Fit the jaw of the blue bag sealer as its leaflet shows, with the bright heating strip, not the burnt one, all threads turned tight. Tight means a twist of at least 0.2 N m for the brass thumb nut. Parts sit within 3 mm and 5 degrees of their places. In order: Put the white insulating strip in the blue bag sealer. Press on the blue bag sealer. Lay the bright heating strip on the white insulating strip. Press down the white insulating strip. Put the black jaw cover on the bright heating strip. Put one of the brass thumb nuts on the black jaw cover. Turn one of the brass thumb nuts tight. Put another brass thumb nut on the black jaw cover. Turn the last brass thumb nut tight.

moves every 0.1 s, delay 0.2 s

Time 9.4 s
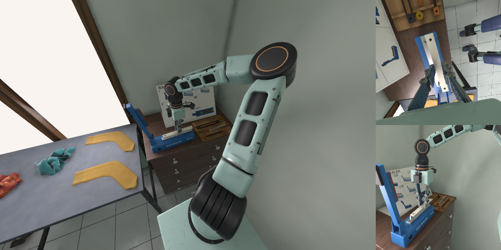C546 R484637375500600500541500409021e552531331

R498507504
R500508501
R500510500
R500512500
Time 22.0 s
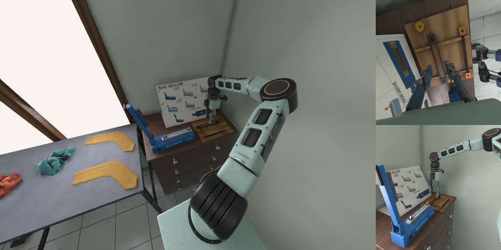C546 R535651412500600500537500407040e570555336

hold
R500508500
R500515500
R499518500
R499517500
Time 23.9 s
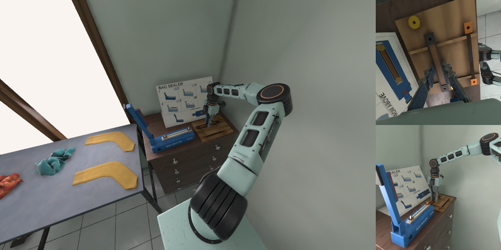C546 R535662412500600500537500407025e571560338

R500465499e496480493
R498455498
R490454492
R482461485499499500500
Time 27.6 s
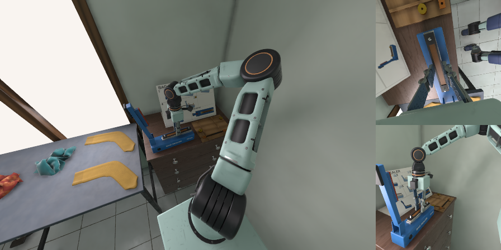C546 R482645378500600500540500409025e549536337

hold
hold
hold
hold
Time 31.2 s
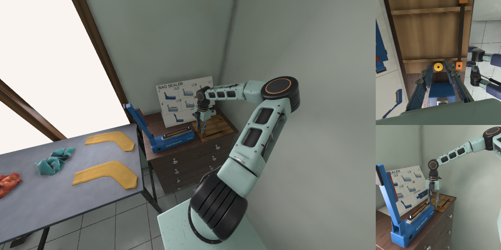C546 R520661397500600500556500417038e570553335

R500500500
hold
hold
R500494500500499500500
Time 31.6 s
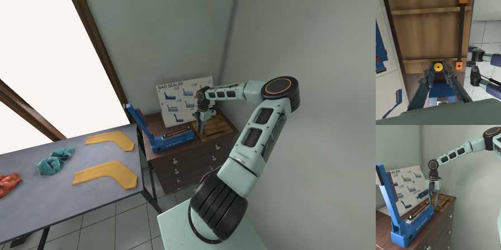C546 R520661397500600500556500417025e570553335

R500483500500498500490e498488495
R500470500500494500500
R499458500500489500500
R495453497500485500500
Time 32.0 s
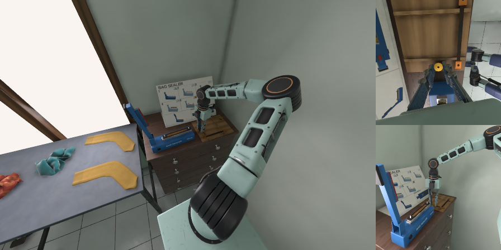C546 R520658397500600500558500418025e570551334

R487453492500484500500
R475464485499483500500
R463480479499483500500
R456493476500483500500
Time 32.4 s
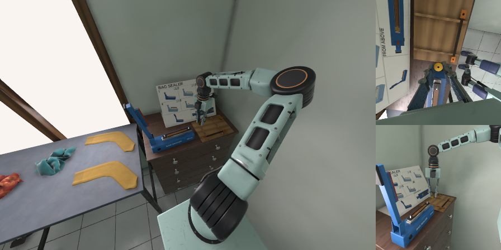C546 R517638395500600501573501432025e570543328

R455500475500484500500
R455502475499484500500
R455503474499483500500
R455503474500483500500
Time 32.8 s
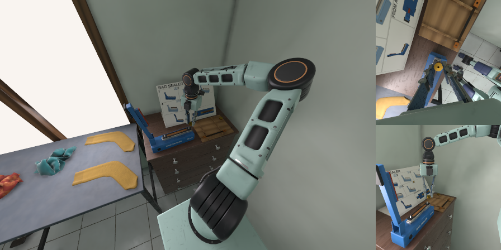C546 R500633385500600501588500452025e564539330

R454502473500484501500
R456502475499484501500
R457502476499484501500
R464502479500487501500
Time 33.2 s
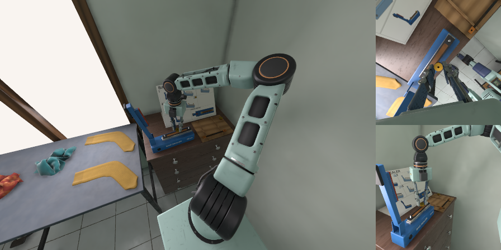C546 R481634373501600500597499476025e555538335

R474502485500491500500
R485501491500494500500
R493500496
R498500498500499501500
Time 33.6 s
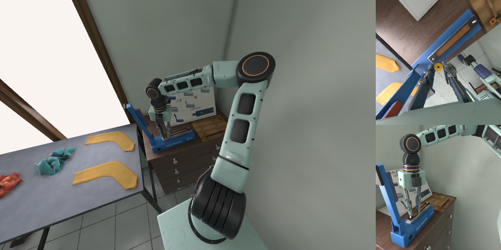C546 R465635364501600500600499495025e546539340

hold
hold
hold
hold
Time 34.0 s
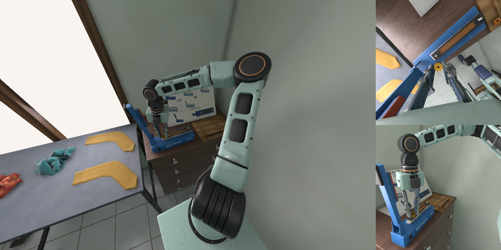C546 R463636363500600500600500498025e545539341

hold
R500500510
R501500518
R501503517
R500505511
R500505506
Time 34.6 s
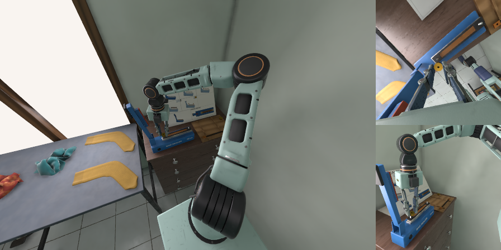C546 R464636367500600500600500498025e544541342

R500506502
R500509500
R500510500
R500506500
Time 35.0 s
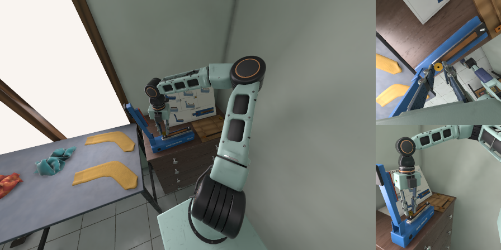C546 R464638370500600500600500498025e544543343

hold
hold
R500501501500522500500
R500501501500543500500
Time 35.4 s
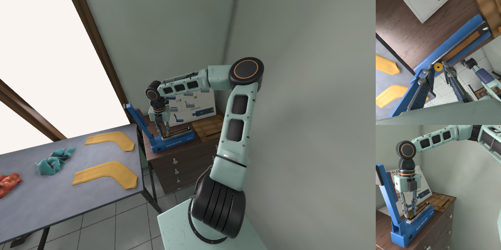C546 R463640370500600500600500498025e543544344

R500501501500550500500
R500501500500551501500
R500501500500552501500
R499501500500552500500
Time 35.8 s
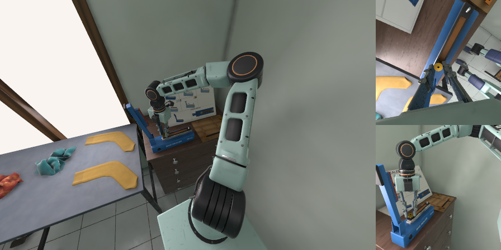C546 R463640370500600500587500450025e540539342

R499501500500552500500
R499501500500551501500
R499501500500551501500e484483489
R499501500500551500500
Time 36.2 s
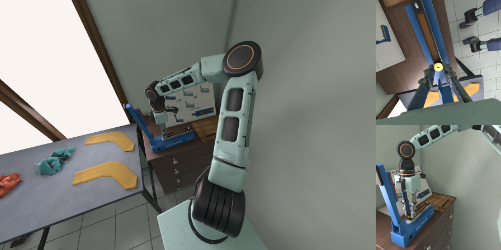C546 R463640370500600500526500403025e535532338

R499501500500552500500
R499500500500551501500
R499500500500550501500e492494495
R499500500500551501500e498500500
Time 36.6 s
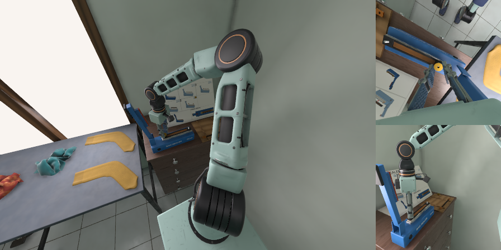C546 R464641370500600500450500414025e529525333

R499500500500552501500e501502501
R499500500500551501500e500501501
R499500500500551501500e500500500
R499500500500547501500e503502501
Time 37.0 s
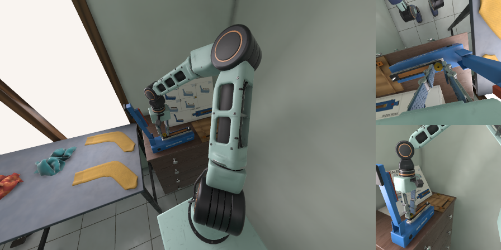C546 R463640370501600500404501473025e527523332

R499500500500530501500
hold
hold
R499500500500500501500
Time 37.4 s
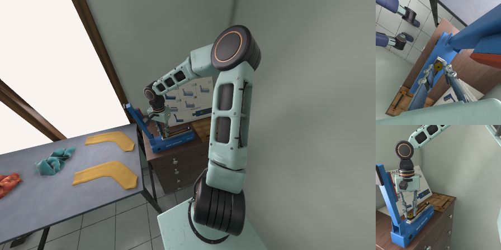C546 R463640370501600500407501536025e527524332

R499500500500500501510
R499500500500500501509
hold
hold
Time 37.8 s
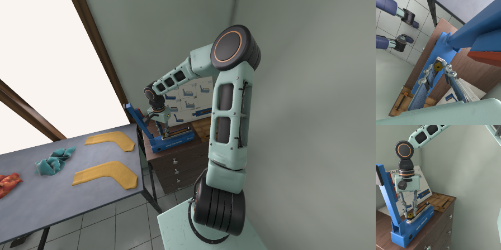C546 R463640370501600500407501538028e527524332

R501500500500496500500
R501500500500477500500
R500501500500458500500
R500501501500449500500
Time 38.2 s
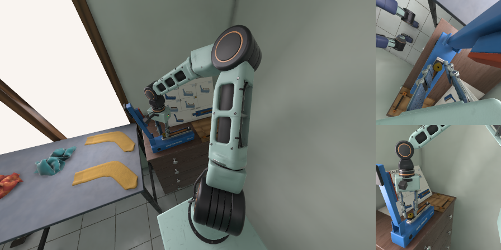C546 R463640370500600500405500531034e527524332

R500501500500447500500
R500500500500448500500
R500501500501448500500
R500501501501448499500
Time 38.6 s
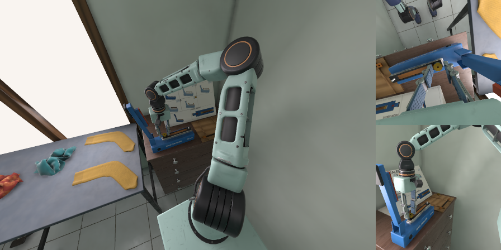C546 R463641370500600500410500456034e534530337

R500501500500447499500
R500501500500447499500
R501501500500447500500
R500500500500448500500
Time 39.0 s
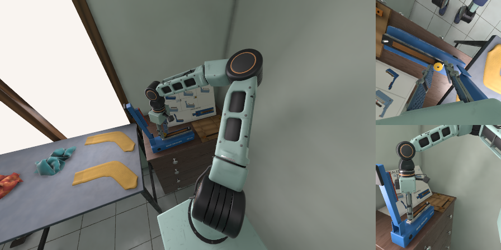C546 R463641370500600500468500405034e540538341

R500500500500448500500
R500501500501448499500
R500501500501448499500
R500501500500447499500e507520508
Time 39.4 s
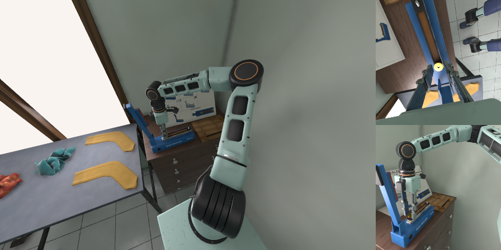C546 R463641370500600500546500411034e544545345

R500501500500448500500
R500501500500447500500
R500501500500448499500
R500501500500447499500e500502501
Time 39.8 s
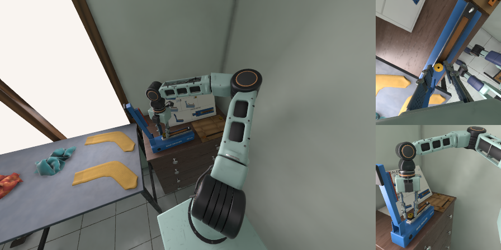C546 R463641370500600500596500471034e547553348

R499500500501451500500
R500500500501469500500
R500501500500489500500
R500500500
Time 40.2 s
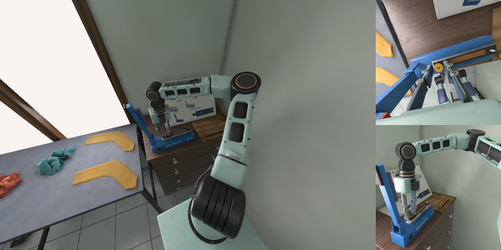C546 R463641370500600500590500543034e547556349

R500500500500500500484
hold
hold
hold
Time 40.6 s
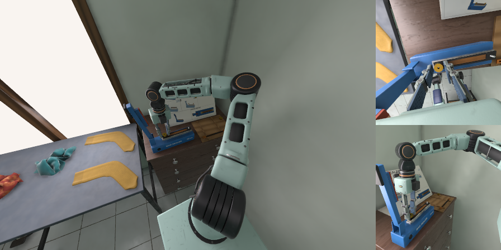C546 R463642370500600500588500547030e548557349

hold
hold
R500500500500504500490
R500500500500523500500
